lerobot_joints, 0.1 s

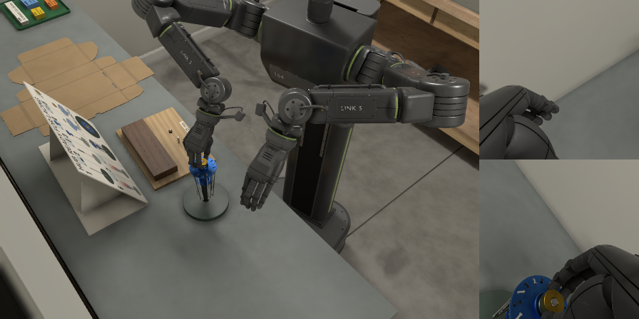R joints 122 31 -127 127 59 -59 101, 468 -77 194, 0 0 -100, 100 9 0, 17, tips 12 24 104, 20 55 105, 5 54 105, -8 34 53, -18 33 48. L joints 131 43 -116 107 86 -67 64, 546 159 347, 0 0 -100, -100 0 0, 81, tips 13 10 103, 18 -89 104, 3 -90 105, -11 -90 102, -24 -88 86. Torso joints 783. Base. Camera 1061 493 1155, -52 -39 -76, -60 80 0
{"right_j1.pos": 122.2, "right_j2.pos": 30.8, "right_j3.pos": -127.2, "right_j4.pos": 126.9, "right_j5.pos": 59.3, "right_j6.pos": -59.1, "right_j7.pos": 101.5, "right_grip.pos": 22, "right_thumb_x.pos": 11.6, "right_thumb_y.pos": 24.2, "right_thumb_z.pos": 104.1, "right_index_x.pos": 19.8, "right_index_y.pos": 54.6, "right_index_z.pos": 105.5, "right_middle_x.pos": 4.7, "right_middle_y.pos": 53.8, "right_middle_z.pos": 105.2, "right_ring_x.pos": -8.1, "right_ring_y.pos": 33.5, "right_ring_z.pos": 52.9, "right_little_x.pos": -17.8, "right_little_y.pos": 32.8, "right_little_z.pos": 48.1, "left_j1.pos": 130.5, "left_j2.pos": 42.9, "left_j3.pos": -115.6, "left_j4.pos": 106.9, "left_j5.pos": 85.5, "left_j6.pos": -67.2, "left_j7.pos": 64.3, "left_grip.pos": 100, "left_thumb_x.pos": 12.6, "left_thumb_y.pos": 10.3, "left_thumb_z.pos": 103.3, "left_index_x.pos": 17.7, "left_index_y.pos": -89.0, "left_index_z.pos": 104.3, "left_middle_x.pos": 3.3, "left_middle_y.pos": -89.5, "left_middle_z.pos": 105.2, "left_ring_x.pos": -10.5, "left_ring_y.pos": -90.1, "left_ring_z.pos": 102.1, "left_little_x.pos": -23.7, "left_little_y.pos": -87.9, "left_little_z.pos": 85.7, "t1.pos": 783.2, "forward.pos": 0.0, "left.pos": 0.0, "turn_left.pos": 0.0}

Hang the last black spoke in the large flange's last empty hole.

{"right_j1.pos": 121.9, "right_j2.pos": 22.7, "right_j3.pos": -125.3, "right_j4.pos": 123.4, "right_j5.pos": 67.9, "right_j6.pos": -72.3, "right_j7.pos": 121.4, "right_grip.pos": 2, "right_thumb_x.pos": 14.4, "right_thumb_y.pos": 44.6, "right_thumb_z.pos": 97.2, "right_index_x.pos": 18.0, "right_index_y.pos": 44.4, "right_index_z.pos": 102.3, "right_middle_x.pos": 4.5, "right_middle_y.pos": 44.1, "right_middle_z.pos": 101.6, "right_ring_x.pos": -8.1, "right_ring_y.pos": 33.6, "right_ring_z.pos": 50.9, "right_little_x.pos": -16.8, "right_little_y.pos": 33.1, "right_little_z.pos": 46.8, "left_j1.pos": 130.5, "left_j2.pos": 42.8, "left_j3.pos": -115.6, "left_j4.pos": 106.8, "left_j5.pos": 85.6, "left_j6.pos": -67.2, "left_j7.pos": 64.3, "left_grip.pos": 100, "left_thumb_x.pos": 12.6, "left_thumb_y.pos": 10.3, "left_thumb_z.pos": 103.3, "left_index_x.pos": 17.7, "left_index_y.pos": -89.0, "left_index_z.pos": 104.3, "left_middle_x.pos": 3.3, "left_middle_y.pos": -89.5, "left_middle_z.pos": 105.2, "left_ring_x.pos": -10.5, "left_ring_y.pos": -90.1, "left_ring_z.pos": 102.1, "left_little_x.pos": -23.7, "left_little_y.pos": -87.9, "left_little_z.pos": 85.7, "t1.pos": 782.9, "forward.pos": 0.0, "left.pos": 0.0, "turn_left.pos": 0.0}
